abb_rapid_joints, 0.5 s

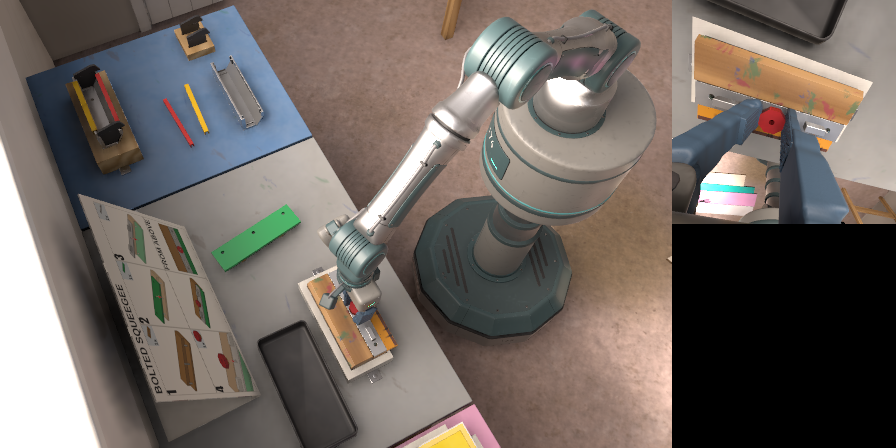R joints -35 52 81 0 47 -166, 563 373 912, 0 0 -100, 36 -93 0, 28. Torso joints 244. Base. Camera 665 822 2111, -7 -46 -88, -99 12 1
MoveAbsJ [-35.1,51.9,81.0,-0.2,46.6,-166.1], vmax, fine, tool0;
g_MoveTo 28.3;
Set_torso [243.7];
Set_base [0.0,0.0,0.0];

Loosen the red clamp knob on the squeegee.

MoveAbsJ [-34.9,51.4,82.0,0.1,46.1,-160.5], vmax, fine, tool0;
g_MoveTo 42.4;
Set_base [0.1,0.0,0.0];
